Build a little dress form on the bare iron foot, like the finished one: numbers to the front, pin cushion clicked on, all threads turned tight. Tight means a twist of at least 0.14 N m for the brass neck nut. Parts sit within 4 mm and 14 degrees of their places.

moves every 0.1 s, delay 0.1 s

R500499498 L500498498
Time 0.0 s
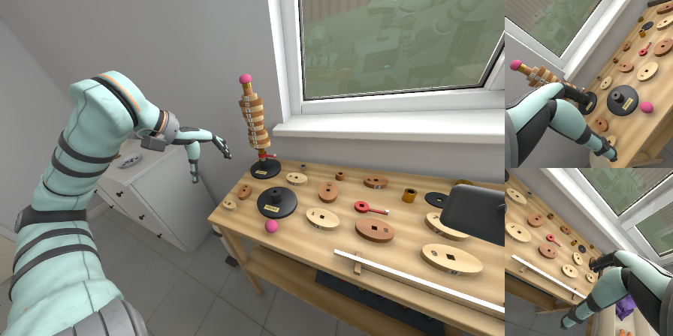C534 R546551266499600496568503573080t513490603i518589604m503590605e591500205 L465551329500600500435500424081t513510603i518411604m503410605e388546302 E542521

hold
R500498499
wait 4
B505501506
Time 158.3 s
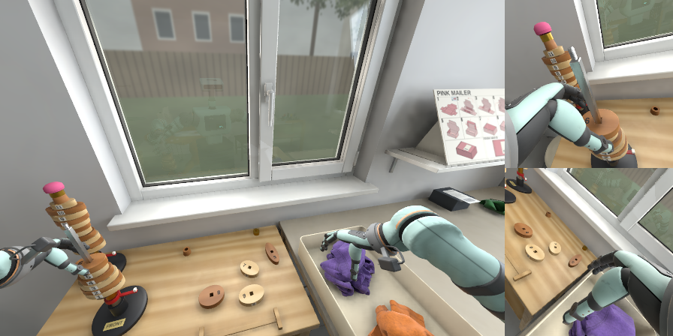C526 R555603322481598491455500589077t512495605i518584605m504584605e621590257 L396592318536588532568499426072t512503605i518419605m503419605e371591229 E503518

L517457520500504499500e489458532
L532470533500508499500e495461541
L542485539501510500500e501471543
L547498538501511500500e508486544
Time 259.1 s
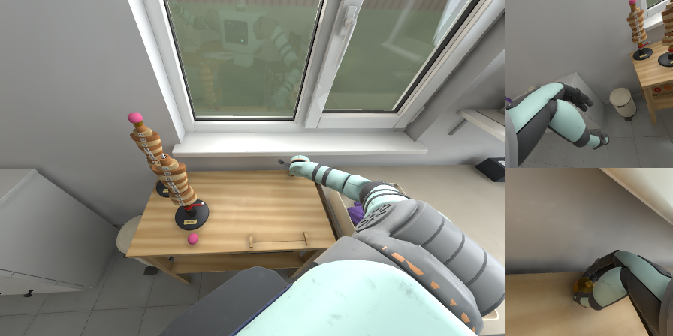C548 R558668393482597516565500576022t513522604i518557604m504556605e590597311 L368570204517598511554500416051t512493604i518429605m503429605e412567133 E467545

R500497499
R500487494500499500500
R497476487500496500500
R484475476500489501500t500511497e522485493
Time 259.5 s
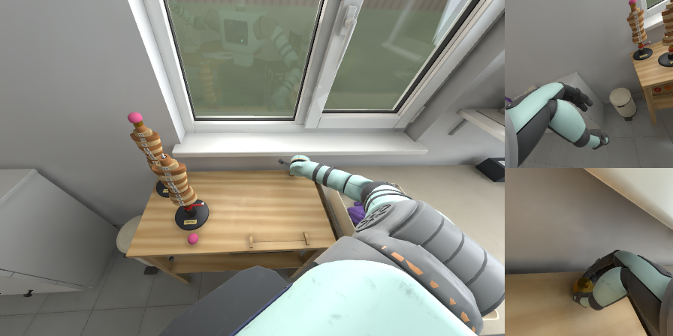C548 R558666392482597515565500576022t513521604i517557604m503556605e591596310 L368570204517598511554500416051t512493604i518429605m503429605e412567132 E467545

R470478467500482501500t500513497i500494499m500493497e520486493
R460480465500476500500t500514496i500493499m500492497e515487495
R456479467500473500500t500515496e510486500
R455477472500471500500m501492497
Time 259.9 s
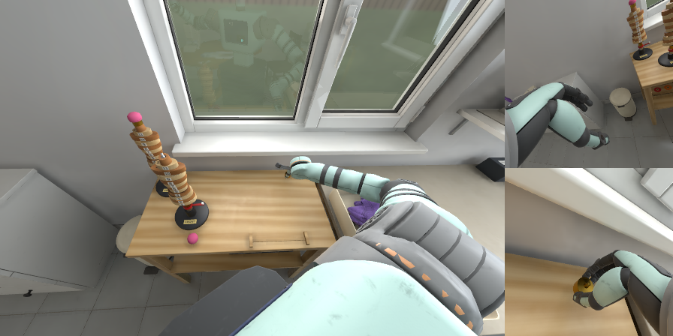C548 R546656379479597511544499590022t513521604i517557605m503556605e599590307 L368570204517598511554500416051t512493604i518429605m503429605e412566133 E467545

R457476477499471500500
R458473483499471501500
R460470487499470501500
R462468492500470501500
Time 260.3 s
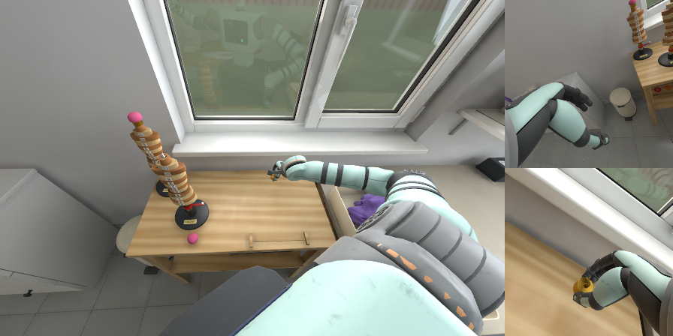C548 R527646368476597501502499600022t513521604i518556605m503556605e601583311 L368570204517598511554500416051t512493604i518429605m503429605e412566133 E467545

R464467495500470501500
R466466497499471500500
R467465499499471500500
R467465500500471501500
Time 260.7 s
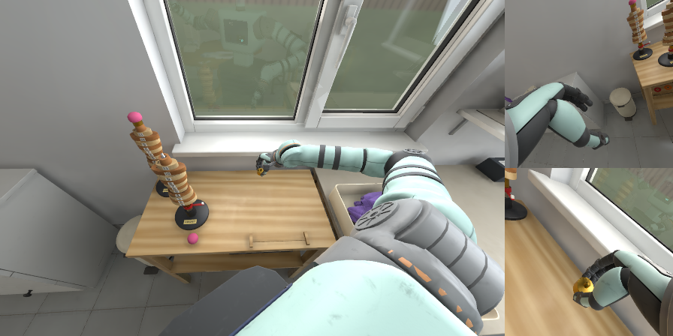C548 R511633365479597490459500591022t513521604i518556605m503556605e597573319 L368570204517598511554500416051t512493604i518429605m503429605e412566132 E467545

R467464500500471501500
R468464501500471500500
R469465501500471500500
R468465500500471501500
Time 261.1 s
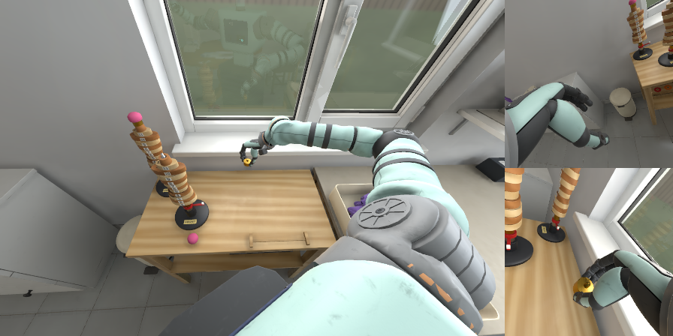C548 R497618365485597482424501565022t513521604i518556605m503556605e588567328 L368570204517598511554500416051t512493604i518429605m503429605e412566132 E467545

R468465499500471501500
R468465498500471501500
R467465496500471500500
R465465494500471500500
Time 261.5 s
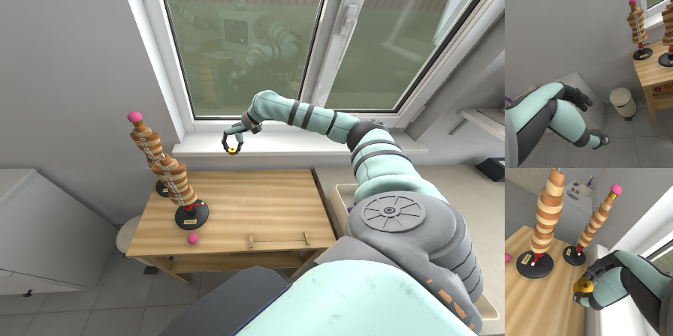C548 R484604365494597477403500526022t513521604i518556605m503556605e573566336 L368570204517598511554500416051t512493604i518429605m503429605e412566132 E467545

R464466492500472500500
R463467487500472500500
R462468483500472500500
R459471478500472500500
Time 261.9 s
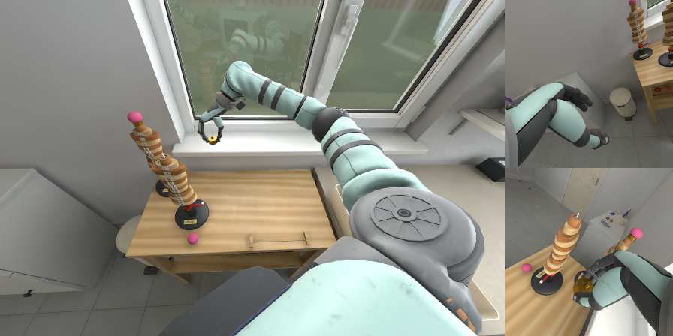C548 R468589361505597476402500482022t513521604i518556605m503556605e549561341 L368570204517598511554500416051t512493604i518429605m503429605e412566132 E467545

R458473472501472500500t499515496i500493498
R458477467501473501500
R459481465500475500500e436486475
R467486468500481500500e446491475
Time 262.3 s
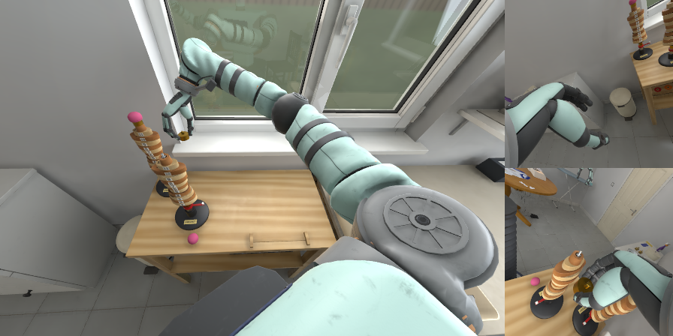C548 R449578350514597480418500443022t512521604i518556605m503556605e522552338 L369570204517598511554500416051t512493604i518429605m503429605e413566132 E467545

R478492475501487500500e462494480
R490496487501493500500e480496487
R499498496
hold
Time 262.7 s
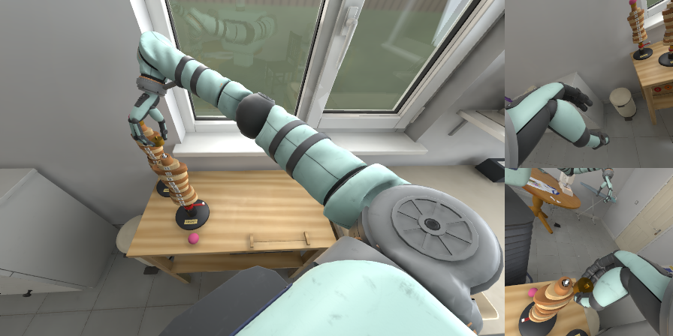C548 R438575339518597484433501426022t512521604i518556605m503556605e505549330 L369570204517598511554500416051t512493604i518429605m503429605e413566133 E467545

hold
hold
hold
R502498498
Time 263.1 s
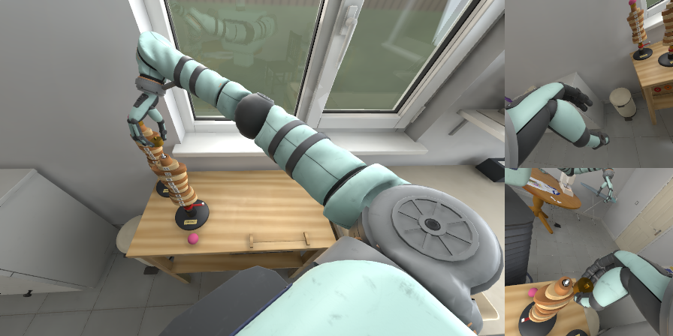C548 R438575339518597484433500426022t512521604i518556605m503556605e504549329 L369570204517598511554500416051t512493604i518429605m503429605e413566132 E467545

R503497498
hold
Rt501515496
hold
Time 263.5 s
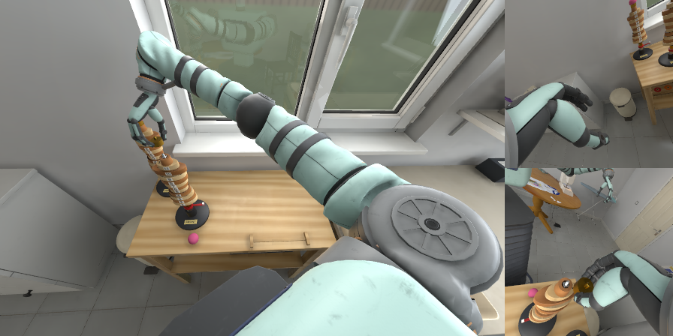C548 R438575339518597484433501426022t512521604i518556605m503556605e505549330 L369570204517598511554500416051t512493604i518429605m503429605e413566132 E467545

R502499499
R503499497500499501500
R506499493501499502500
R509500490502500503500
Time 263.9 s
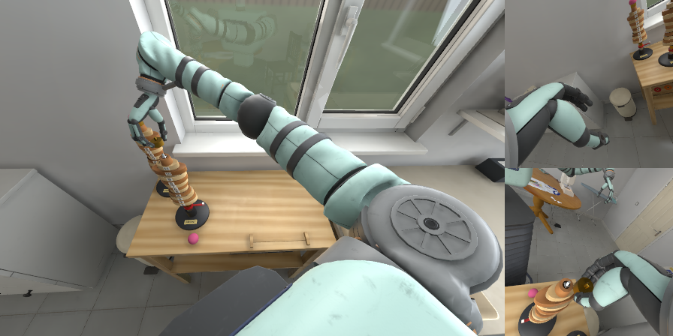C548 R439575338517597485433500426022t512521604i518556605m503556605e506550330 L369570204517598511554500416051t512493604i518429605m503429605e413566132 E467545

R510501489502500504500
R509502489502500504500
R506502492
R504503496500500501500
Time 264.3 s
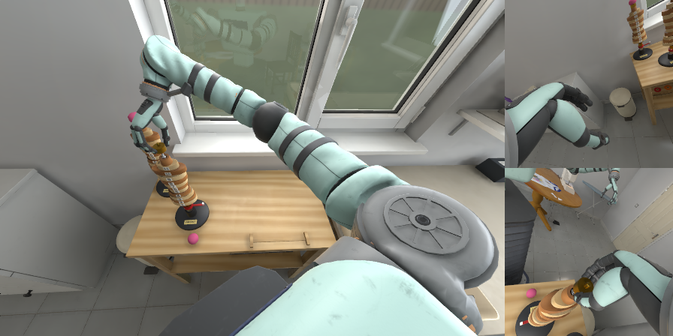C548 R442576334512599488433499426022t512521604i518556605m503556605e514556334 L369570204517598511554500416051t512493604i518429605m503429605e413566132 E467545

R502504498t502515496
R501504499
R501504500
R502503500
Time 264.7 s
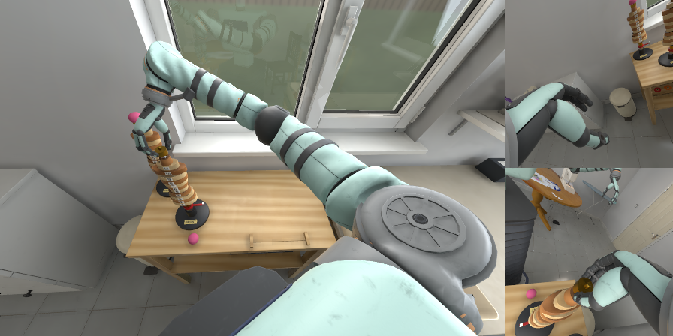C548 R442578333512599488433499426022t513521604i518556605m503556605e515558335 L369570204517598511554500416051t512493604i518429605m503429605e413566132 E467545

R502502499
R502501499
hold
hold
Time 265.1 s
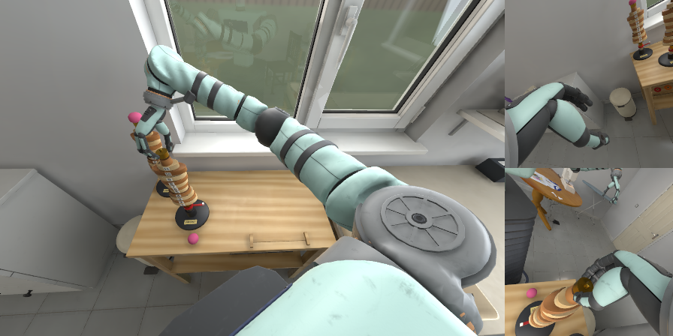C548 R442580333512599488433499426022t513521604i518556605m503556605e515559335 L369570204517598511554500416051t512493604i518429605m503429605e413566132 E467545

hold
hold
hold
R502498500
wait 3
R502499500500501500500t501514496i499494498
R502499500500508500500
R502498500500516500500t501513497
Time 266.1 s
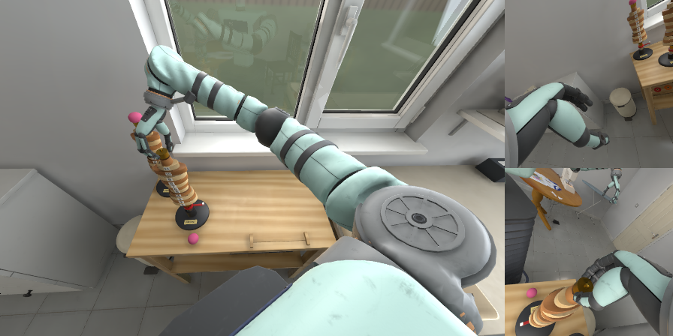C548 R442580333512599488433499426022t513521604i518556605m503556605e516560335 L369570204517598511554500416051t512493604i518429605m503429605e413566132 E467545

R503498500500527500500
R503499500500536500500
R503499500500543501500t501512497i500495499m500493498
R502499499500547501500
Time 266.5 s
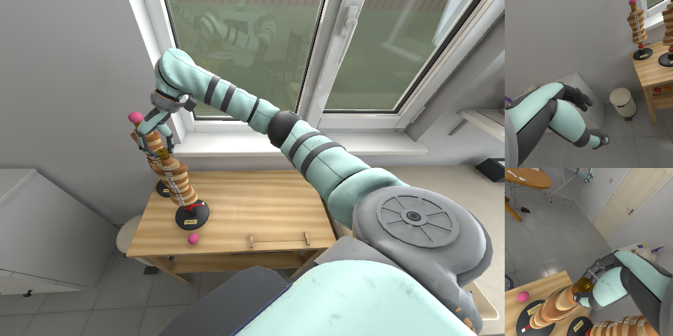C548 R442580333507599485410500457022t513521604i517556604m503556605e525563338 L369570204517598511554500416051t512493604i518429605m503429605e413566132 E467545

R502498499500548500500
R502499499500549500500e516488505
R502499499500549500500
R501499500500548500500
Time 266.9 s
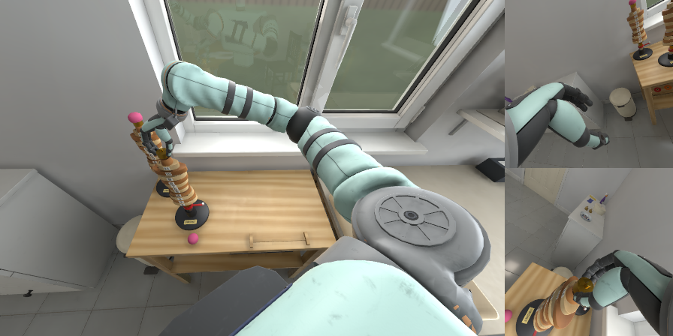C548 R442580333495599485404500528022t513521604i518556605m503556605e536561341 L368570204517598511554500416051t512493604i518429605m503429605e412566132 E467545

R501499500500549501500e485477499
R502499499500549501500
R502498499500545500500
R502498500500540500500
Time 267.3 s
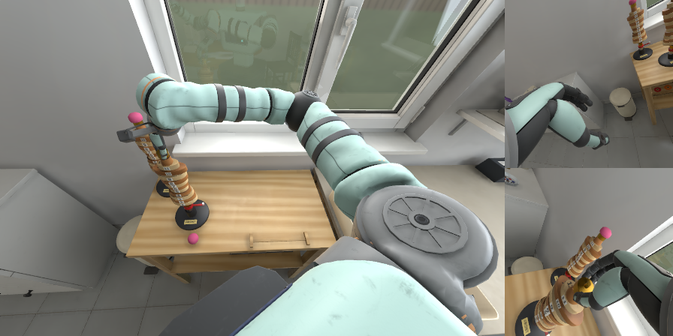C548 R441580333485599492448499585022t513521604i518556605m503556605e531550341 L368570204517598511554500416051t512493604i518429605m503429605e412567133 E467545

R501498500500531500500
R501498499500522500500
R502498499500512500500
hold
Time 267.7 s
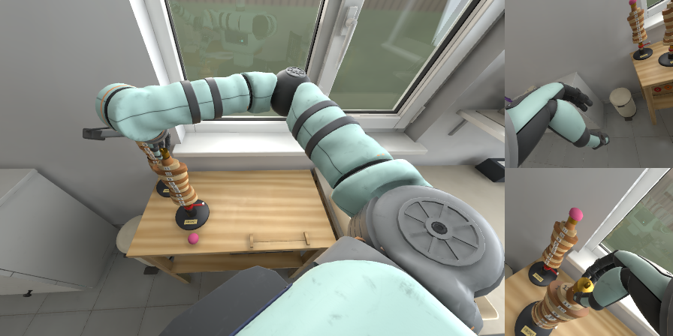C548 R442580334483599500493499600022t513521604i518556605m503556606e521539337 L369570204517598511554500416051t512493604i518429605m503429605e413566133 E467545

hold
R502499500500498500500t500509498i499496499m501494498
R502499500500495500500t500503500i500499500m500498500
R502498500500489499500t500499500i500501500m500501500
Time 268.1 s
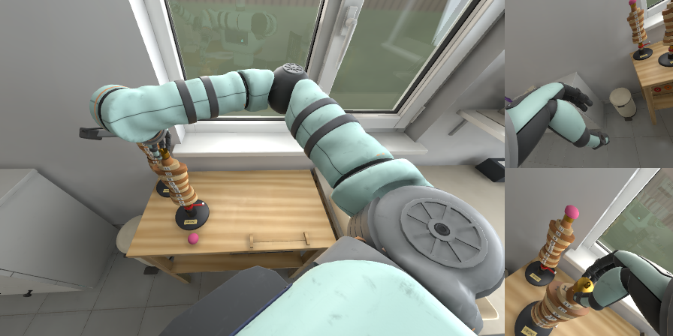C548 R442580334484599500495499600022t513521604i518556605m503556606e520538337 L369570204517598511554500416051t512493604i518429605m503429605e413566133 E467545

R501499500500481498500t500499500i500501500
R501499500500470498500t500499500i500502500m500502500e518528508
R502498499501460497500t499498500i500502500m500503500
R502498500502452496500t499496500i500505500m500507500
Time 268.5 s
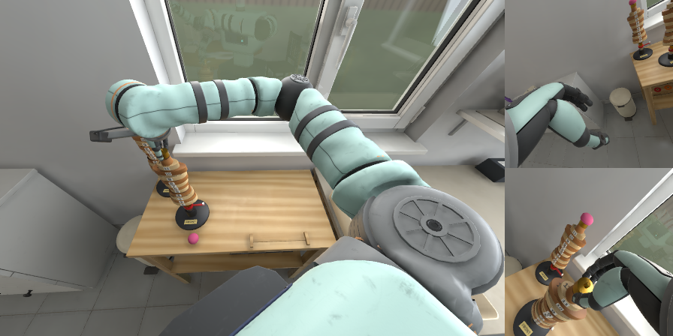C548 R442580334487599496466500594026t514519605i518558605m503557606e526545339 L369570204517598511554500416051t512493604i518429605m503429605e413566133 E467545

R501498500503447497500i500505500m500505499
R501499499504446498500
R501499499505446498500i500501500
R501499499505446499500e497519497
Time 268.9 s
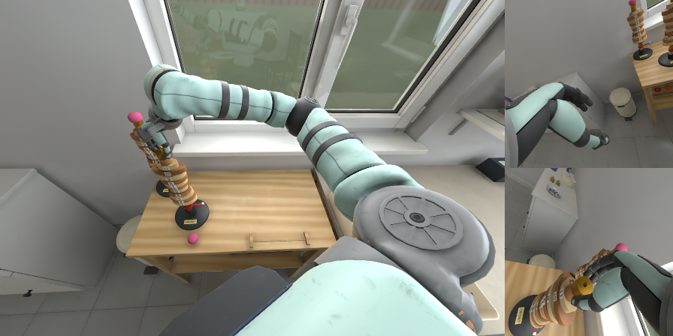C548 R442580333497600494410500544035t513516605i518563605m503563605e534557341 L369570204517598511554500416051t512493604i518429605m503429605e412566132 E467545

R502499500505446500500
R502499500503445500500
R502498499501446500500t500504500i500498500m501498500
R502498499501450501500t500506500i500496500m501496500
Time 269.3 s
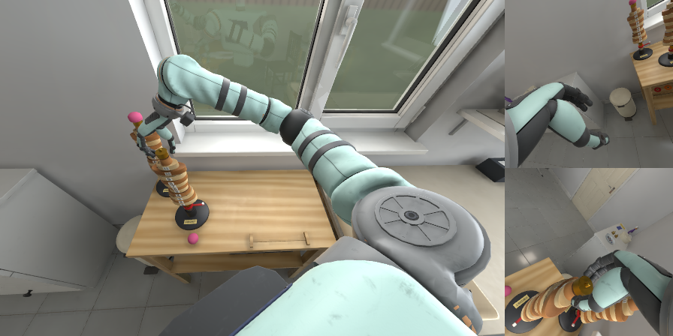C548 R442580333501600499407501464035t513515605i518563605m503563605e530562339 L368570204517598511554500416051t512493604i518429605m503429605e413566132 E467545

R501498499501455501500i500496500m500496500
R501498500500465500500t500505499i500496500m500496500
R502498500500476500500i500496500m500496500
R502499499500486500500t500502499i500499500m500501500
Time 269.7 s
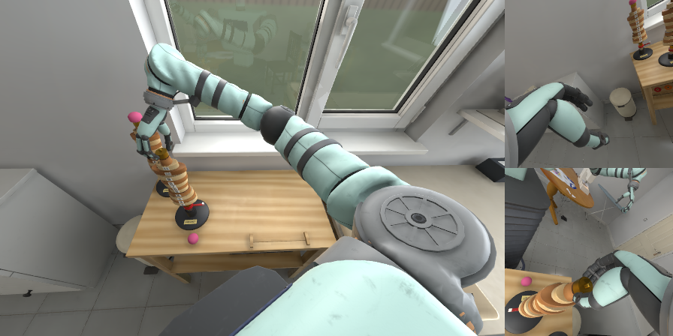C548 R442580333500600500449500414026t513520605i518559605m503559605e517558336 L369570204517598511554500416051t512493604i518429605m503429605e413566132 E467545

Rt500507499i500497500m500499500
R502498500501506500500t500512497i500494498m500498499
R502498500501518500500t500513497i500492498m500496499e513510504
R502499499500531500500t501513497i500491498m500495499
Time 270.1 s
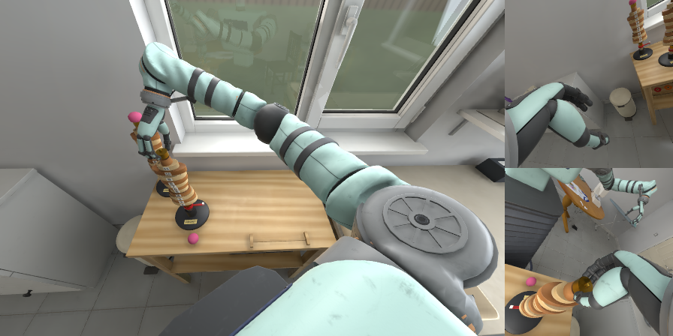C548 R442580333500600500457500410023t513523604i518559605m503559605e515557335 L369570204517598511554500416051t512493604i518429605m503429605e413566132 E467545

R502498499500541500500
R502498500500549500500
R501499500500553501500i499492498e531503508
R501499499500555501500
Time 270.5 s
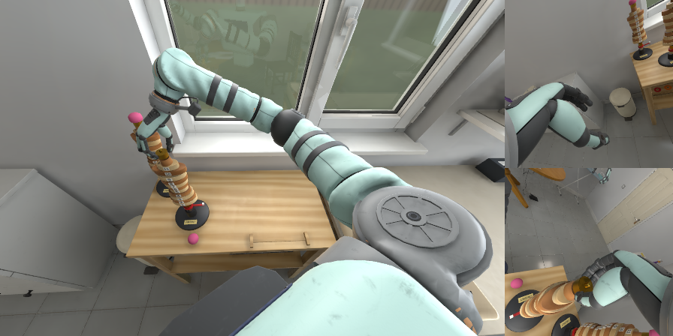C548 R442580333501600500414501450022t512523604i519558605m503558605e527562339 L369570204517598511554500416051t512493604i518429605m503429605e413567132 E467545

R501499499500555501500e513487505
R501499499500555500500
R500499500499556500500
R500498501500556501500
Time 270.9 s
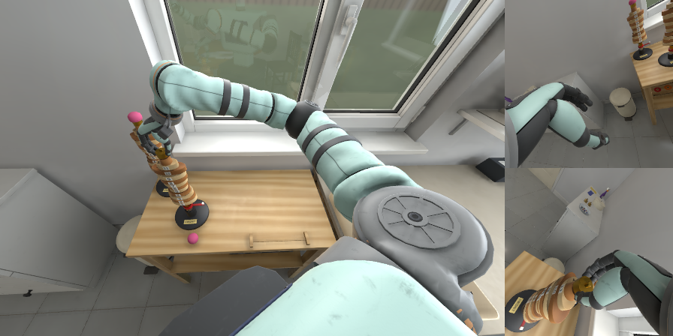C548 R442580333501600500405501530022t512523604i518558605m503558605e533556341 L368570204517598511554500416051t512493604i518429605m503429605e412566132 E467545

R501498500500555501500
R501498500500552500500t503512497
R502498501500546500500
R502498501500536500500e474475486
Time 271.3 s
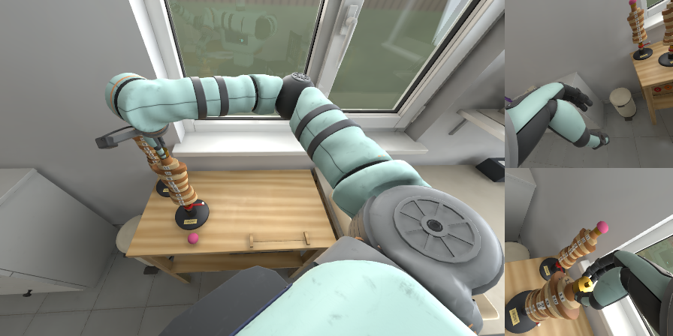C548 R442580333500600500457500590022t512523604i518558605m503558605e523540338 L369570204517598511554500416051t512493604i518429605m503429605e413566133 E467545

R502498500500525500500
R502498499500513500500
hold
hold
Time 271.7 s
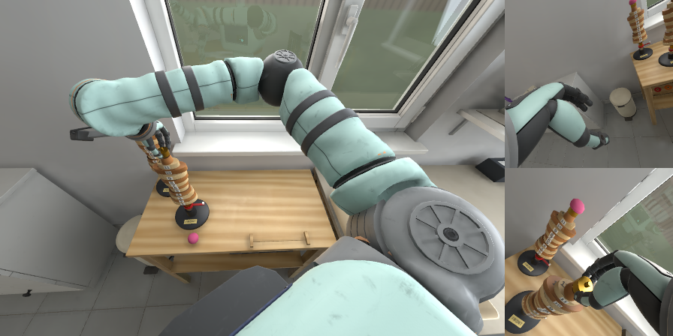C548 R442580334500600500495500600022t513523604i518558605m503558605e515532333 L369570204517598511554500416051t512493604i518429605m503429605e413566133 E467545

R501498500
hold
hold
hold
R502498499500498500500t502507499i499495499m500498499
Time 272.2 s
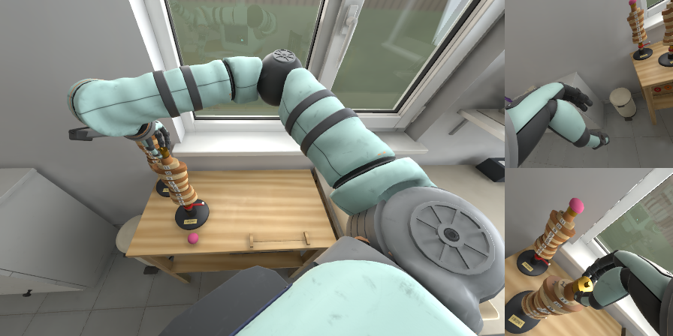C548 R442580334500600500495500600022t513523604i518558605m503558605e515532333 L369570204517598511554500416051t512493604i518429605m503429605e413566132 E467545

R502498500500495500500t500501500i500499500m500499500
R502498500500489500500t500499500i500501500m500501500
R502499499500482500500t500499500i500502500m500502500
R502499499500471501500t500498500i500502500m500503500
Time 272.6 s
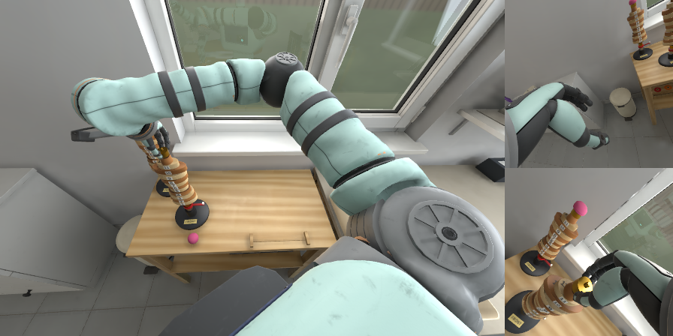C548 R442580334500600500486500599024t513521605i518559605m503558605e517534334 L369570204517598511554500416051t512493604i518429605m503429605e413566132 E467545

R502499500500460501500t499498500i500503500m500503500
R503499500500453500500t499495500i500504500m500504500
R502499500500449500500i500503500
R502499500500447500500i500501500
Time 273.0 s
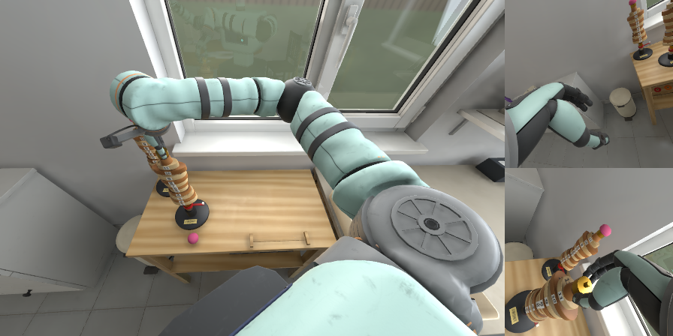C548 R442580333501600500435501576030t513519605i518562605m503561605e527547340 L369570204517598511554500416051t512493604i518429605m503429605e413566132 E467545

R502499500500446501500e515532500
R501499499499446501500
R501499500500446500500
R502499500500446500500e482511495
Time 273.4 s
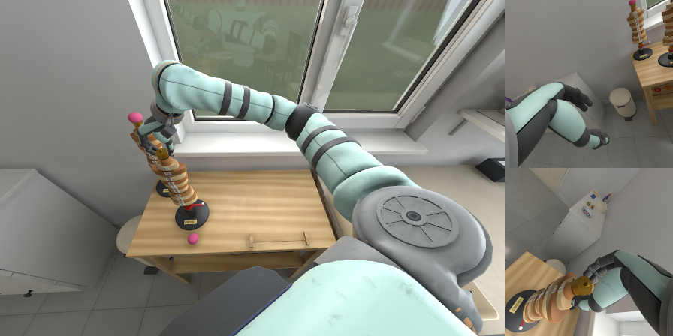C548 R442580333500600500400500506035t512516605i518564605m503563605e534560340 L368570204517598511554500416051t512493604i518429605m503429605e412567132 E467545

R502499500500447501500t500504500i500497500m500497500
R501499500500451501500t500506500i500495500m500495500
R501498499500456500500t500506500i500495500m500495500
R502498499501466500500t500505500i500495500m500495500
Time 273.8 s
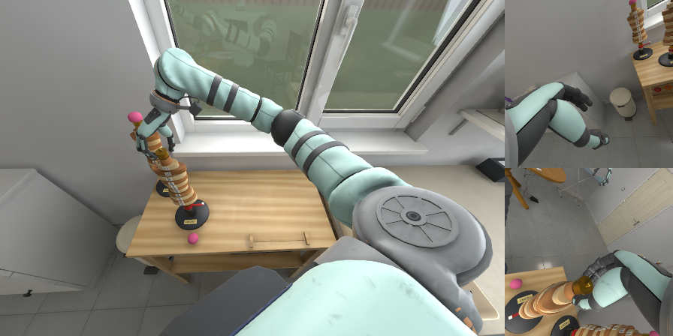C548 R442580334500600500426500433030t513518605i518561605m503561605e524562338 L368570204517598511554500416051t512493604i518429605m503429605e413566132 E467545

R502498499501476500500t500504499i500497499m500499499
R502498499500486500500t501509498i499495499m501498499
R502498500500494500500t501514496i499492498m501497499
R502498500500506500500
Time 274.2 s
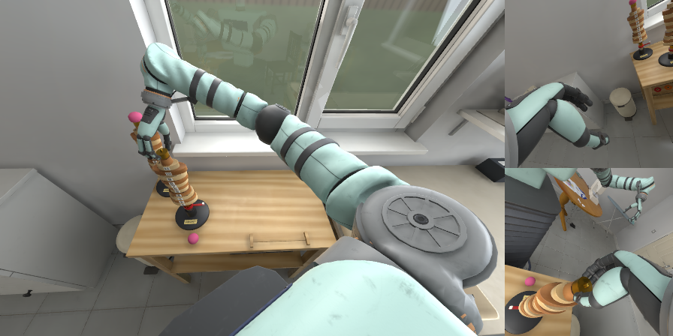C548 R442580333500600500457500410024t513522605i518559605m503558605e515558335 L369570204517598511554500416051t512493604i518429605m503429605e413566132 E467545

R502498499501518500500i500490498m500495499
R502498499501531500500
R502498499500542500500
R502498499500549500500e532509508
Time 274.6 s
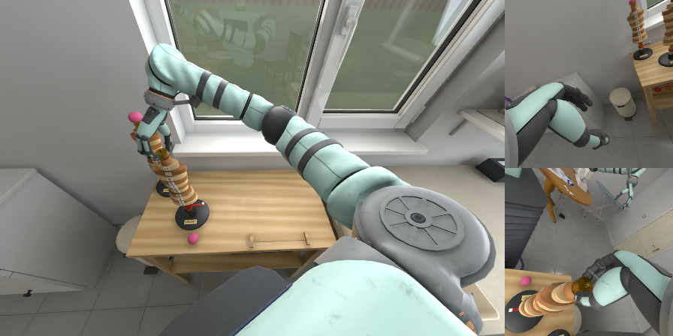C548 R442580333500600500436501423022t512523604i518558605m503557605e521560337 L369570204517598511554500416051t512493604i518429605m503429605e413566132 E467545

R502499500500553500500
R501499500500555501500t502511497i499492498m500497499
R501499499500556501500e511486504
R501498499500556501500i499493498
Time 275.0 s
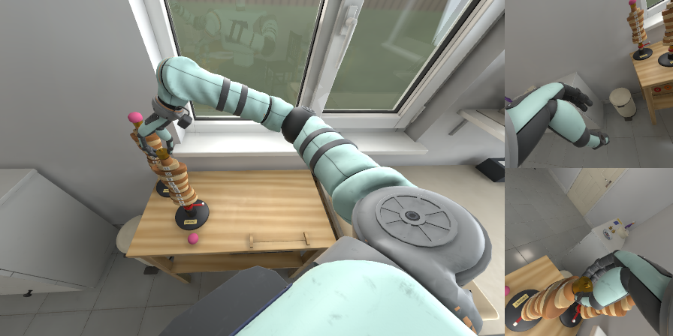C548 R442580333501600500400501491022t512523604i518558605m503557605e533560340 L369570204517598511554500416051t512493604i518429605m503429605e413566132 E467545

R500498500500555500500t502510497
R501499500500555500500
R501498500500555500500t503512497
R501498500500552501500t503513497i500492498m500497499
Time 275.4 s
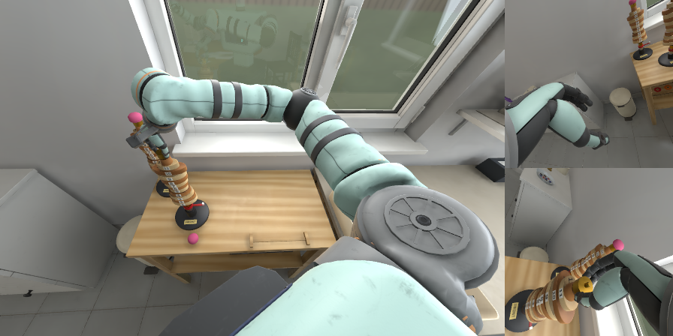C548 R442580333501600500427501568022t512522604i518557605m503557605e529549340 L368570204517598511554500416051t512493604i518429605m503429605e412566133 E467545

R502498500500547500500
R502498500500536500500
R501498500500525500500
R502498500500513500500
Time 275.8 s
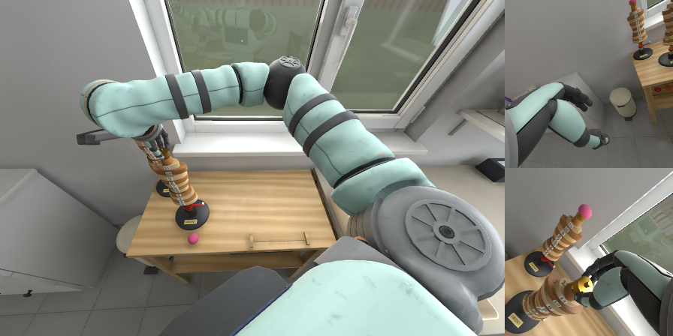C548 R442580334500600500486500599022t512523604i519557605m503557605e517533335 L369570204517598511554500416051t512493604i518429605m503429605e413566133 E467545

hold
hold
hold
R501498499500498500500t502509498i499494499
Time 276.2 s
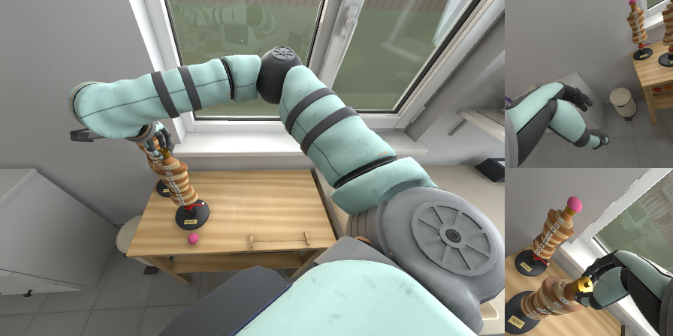C548 R442580334500600500498500600022t512523604i519557605m503557605e514531333 L369570204517598511554500416051t512493604i518429605m503429605e413566133 E467545

R501498499500495500500t501503500i500498500m500499500
R502498500500489500500t500499500i500501500m500501500e507512506
R502498500500481500500t500499500i500501500m500502500
R502499500500470500500t500499500i500502500m500502500
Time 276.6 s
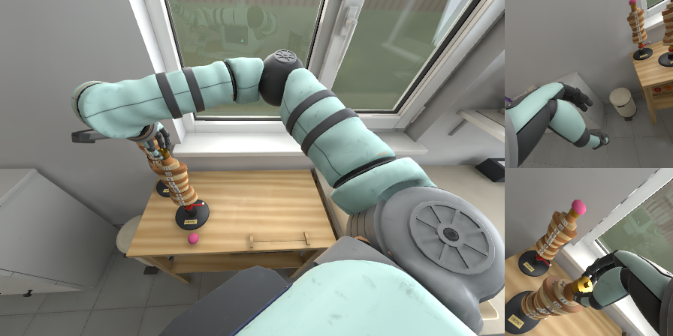C548 R442580334500600500489500599024t513521605i519558606m503557605e516533334 L369571204517598511554500416051t512493604i518429605m503429605e413566133 E467545

R502499500499461500500t499498500i500502500m500503500
R502499500499453500500t499495500i500504500m500504500
R502499499500448501500i500503500
R502499499500447501500t500497500i499502500e525537505
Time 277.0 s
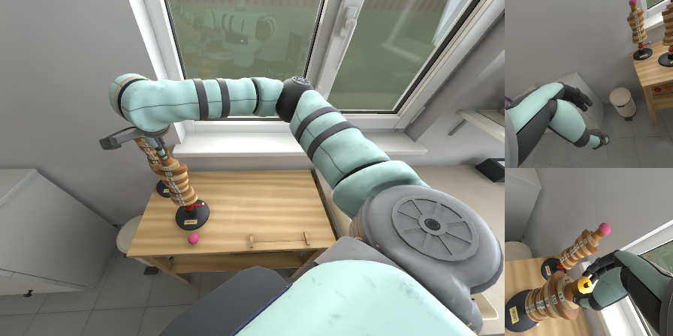C548 R442580334501600499437501578030t512519605i519561606m503561605e527546340 L369571204517598511554500416051t512493604i518429605m503429605e413567133 E467545

R502499499500447501500
R502499500500447501500
R502499500500446500500
R501499500500446500500e483513495
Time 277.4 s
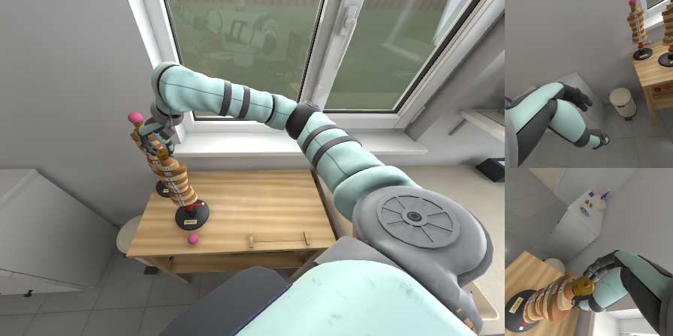C548 R442580333500600500400500508034t512516605i518563606m503563605e534559341 L368570204517598511554500416051t512493604i518429605m503429605e412567132 E467545

R501498500500447500500t501504500i500497500m501497500
R502499500500451500500t501507500i500494500m501495500
R502498499500456501500
R501498499500465501500t500504500i500495500m500495500
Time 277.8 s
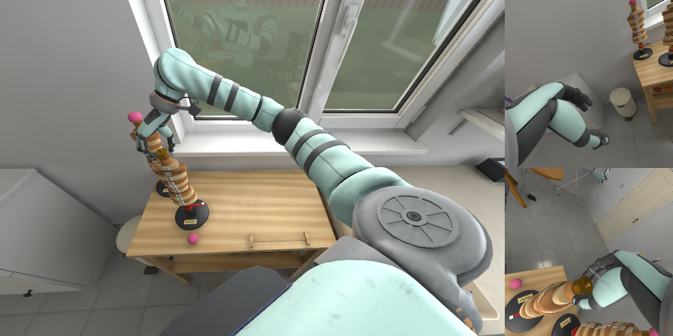C548 R442580334501600500424500435029t513519605i518561606m504560605e525561338 L368570204517598511554500416051t512493604i518429605m503429605e413566132 E467545

R502498499500476500500t500504499i500497499m500499500
R502498499501486500500t500509497i500494498m500499499
Rt500514496i500492498m500498499
R502498500500506500500
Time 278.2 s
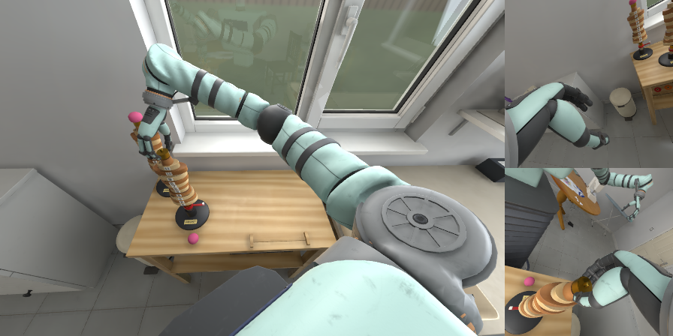C548 R442580333500600500455500411024t513522605i518558605m504558605e516558335 L369570204517598511554500416051t512493604i518429605m503429605e413566132 E467545

R502498500500518500500i500490498m500496499
R502498499500531500500t501512497
R502498499500541500500
R502498500500549500500t503512497e531507508
